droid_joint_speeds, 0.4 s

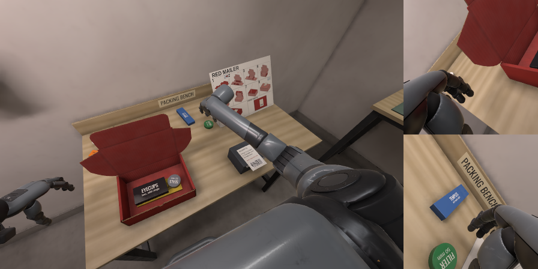R joints 24 37 -21 87 27 -62 6, 667 -319 85, 5 -20 -98, 97 26 -1, 80, tips 17 -2 124, 28 95 125, 6 95 125, -17 95 121. L joints -20 50 8 137 53 -69 0, 432 319 152, 0 1 -100, -90 43 0, 82, tips 16 2 123, 28 -95 125, 6 -96 125, -17 -96 121. Torso joints 702. Base. Head -24 50. Camera 120 -31 653, 59 -26 -77, -41 -91 0

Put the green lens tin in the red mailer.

[-0.03, -0.07, -0.06, -0.18, -0.07, 0.19, -0.01, 0.17, 0.000, 0.000, 0.000, 0.000, 0.000, 0.000, 0.000, 0.000, 0.000, 0.000, 0.000, 0.000, 0.00, 0.00, 0.00, 0.00, 0.00, 0.00, 0.00, 0.15, 0.000, 0.000, 0.000, 0.000, 0.000, 0.000, 0.000, 0.000, 0.000, 0.000, 0.000, 0.000, 0.000, 0.000, 0.000, 0.000, 0.00, 0.00]
